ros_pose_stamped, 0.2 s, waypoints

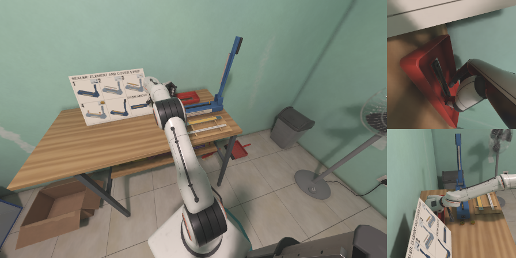R 771 -428 25, -30 -64 -71, 91 -42 0, 14, tips 21 42 176, 24 91 178, 8 63 99, -14 56 85, -30 56 77. Base. Camera 3 99 566, 53 -49 -69, -68 -73 0
pose: {position: {x: 0.7710, y: -0.4277, z: 0.0248}, orientation: {x: 0.779, y: 0.497, z: -0.323, w: 0.205}}
gripper: {position: 0.0141}
thumb: {thumb_x: 0.0213, thumb_y: 0.0418, thumb_z: 0.1763}
index: {index_x: 0.0244, index_y: 0.0914, index_z: 0.1777}
middle: {middle_x: 0.0082, middle_y: 0.0630, middle_z: 0.0994}
ring: {ring_x: -0.0139, ring_y: 0.0555, ring_z: 0.0849}
little: {little_x: -0.0295, little_y: 0.0560, little_z: 0.0774}
base: {forward: 0.0000, left: 0.0000, turn_left: 0.000}

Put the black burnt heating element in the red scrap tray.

pose: {position: {x: 0.7710, y: -0.4276, z: 0.0251}, orientation: {x: 0.779, y: 0.497, z: -0.323, w: 0.205}}
gripper: {position: 0.0148}
thumb: {thumb_x: 0.0210, thumb_y: 0.0421, thumb_z: 0.1763}
index: {index_x: 0.0259, index_y: 0.0910, index_z: 0.1776}
middle: {middle_x: 0.0082, middle_y: 0.0640, middle_z: 0.1034}
ring: {ring_x: -0.0139, ring_y: 0.0535, ring_z: 0.0859}
little: {little_x: -0.0286, little_y: 0.0552, little_z: 0.0781}
base: {forward: 0.0001, left: -0.0001, turn_left: 0.000}
